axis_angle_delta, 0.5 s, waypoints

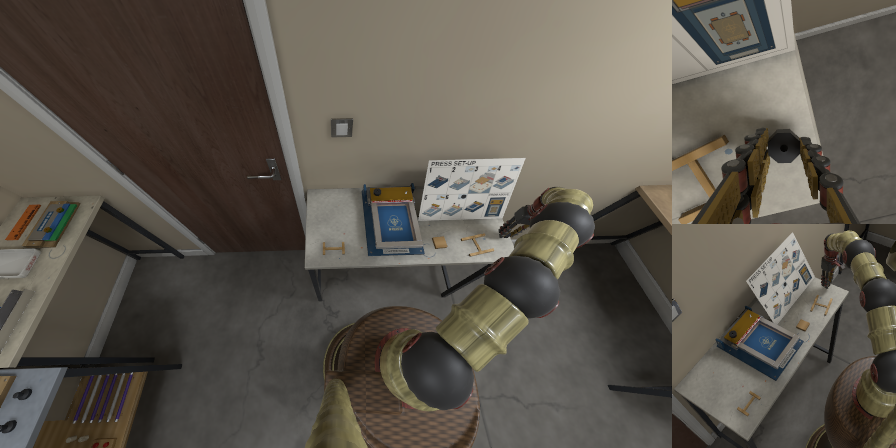R 582 -575 904, 1 -1 -100, -14 -99 0, 34. Base. Camera 47 184 1896, 48 3 -87, 5 -100 -1

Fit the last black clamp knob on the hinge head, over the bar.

position: -3.0 10.9 8.2; rotation: 0.01 0.00 1.00 32.5; gripper: 0.0
base: 0.0 0.0 0.0
